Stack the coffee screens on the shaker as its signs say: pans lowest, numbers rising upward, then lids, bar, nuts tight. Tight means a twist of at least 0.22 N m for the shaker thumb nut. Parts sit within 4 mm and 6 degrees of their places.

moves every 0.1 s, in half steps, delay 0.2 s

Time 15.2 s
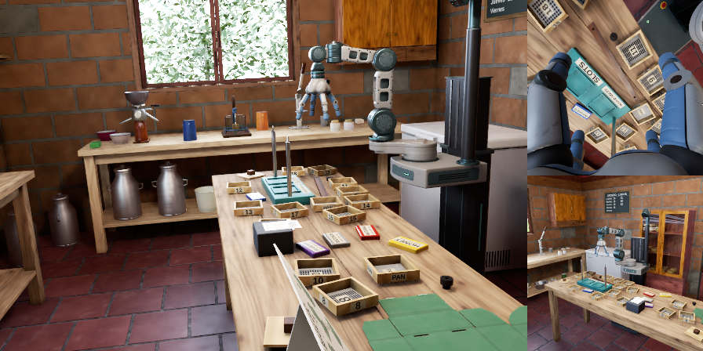C512 R559552782500600500522500403160t500407658i593500658m500593658r407500658e630496780

hold
R500494500
R500480500e500482500
R500464500e500464500
R500452500e500454500
R500454500e500456500
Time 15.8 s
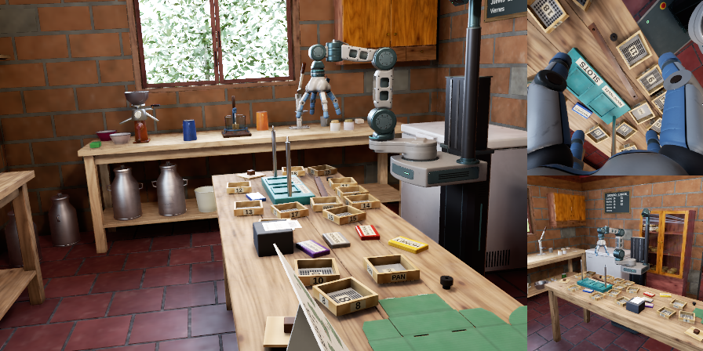C512 R559549782500600500522500403160t500407658i593500658m500593658r407500658e630495780

R500464500e500458500
R500482500e500472500
R500494500
hold
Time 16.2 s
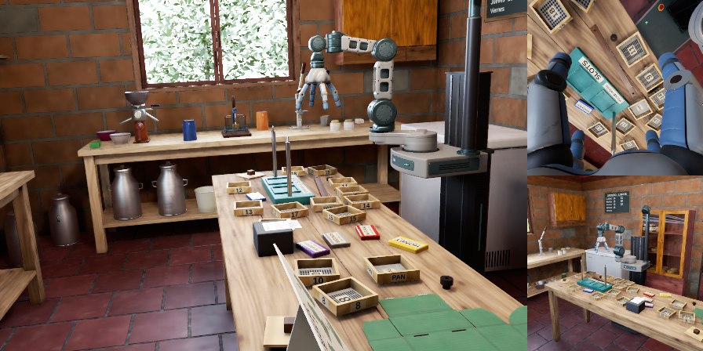C512 R559540782500600500522500403160t500407658i593500658m500593658r407500658e630486780

hold
hold
hold
B500500504
B499500513
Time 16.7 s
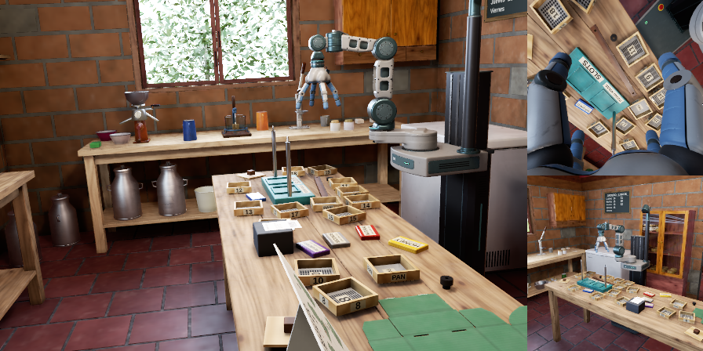C512 R559540782500600500522500403160t500407658i593500658m500593658r407500658e630484780

B498500526
R501500498 B497500538
B496500547
R501500498 B495500555
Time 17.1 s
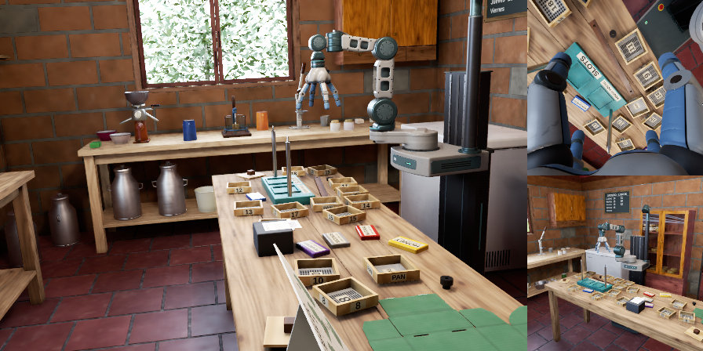C512 R559540776500600500527500404160t500407658i593500658m500593658r407500658e630484778

R501498498 B494500562
B494500569
B494500574
B494500577
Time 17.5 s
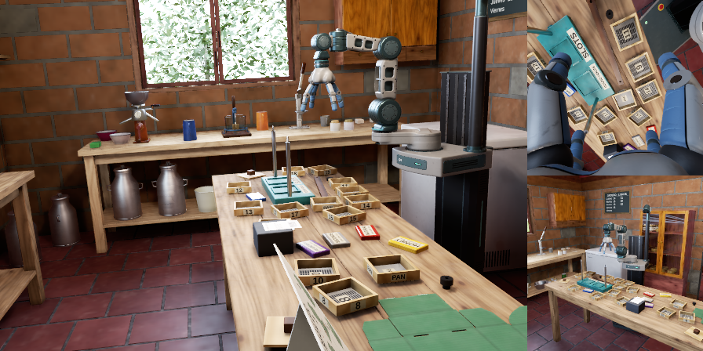C512 R561540755500600500543500410160t500407658i593500658m500593658r407500658e631484771

B493499578
B493499579
B493500577
B494500573
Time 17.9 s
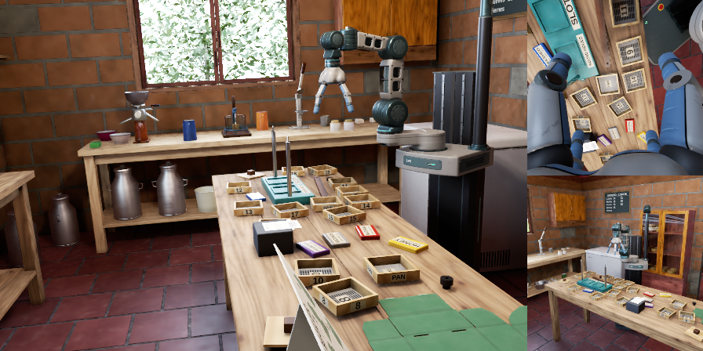C512 R569540729500600500563500422160t500407658i593500658m500593658r407500658e634484760

R500500500 B494500567
B495500561
B496500553
B496500544
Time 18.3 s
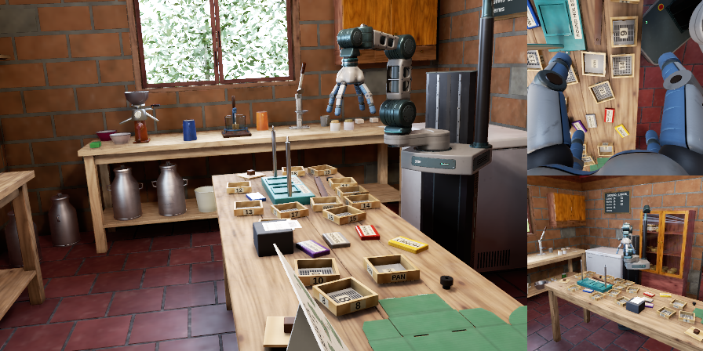C512 R583540707500600500578500438160t500407658i593500658m500593658r407500658e639484751

B497500533
R499500504 B498500522
B499500511
hold
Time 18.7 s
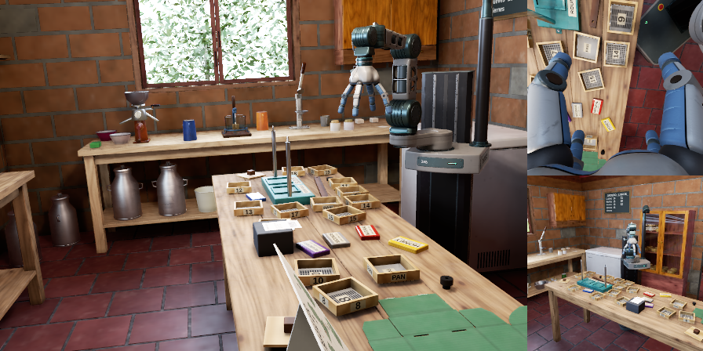C512 R592540695500600500585500448160t500407658i593500658m500593658r407500658e643484746

hold
hold
R500502500t500501500i499500500m500499500r501500500 B500500500
R496508501500504500500t500505500i495500500m500495500r505500500
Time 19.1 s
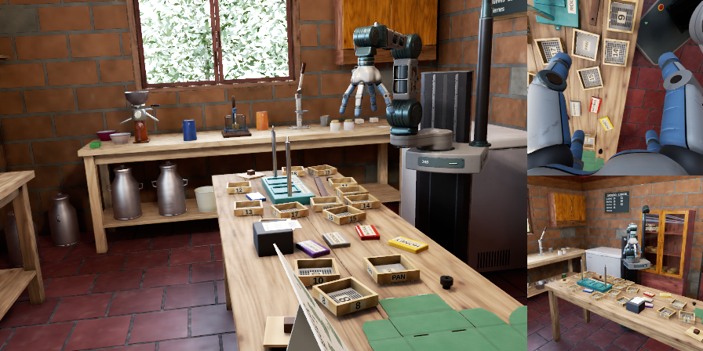C512 R593540695500600500586500449160t500407658i593500658m500593658r407500658e644484745

R491516501500510500500
R484532505500518500500t500504500i496500500m500496500r504500500
R477544507500526500500t500504500i496500500m500496500r504500500
R471556509500532500500t500503501i495500502m500495502r505500502
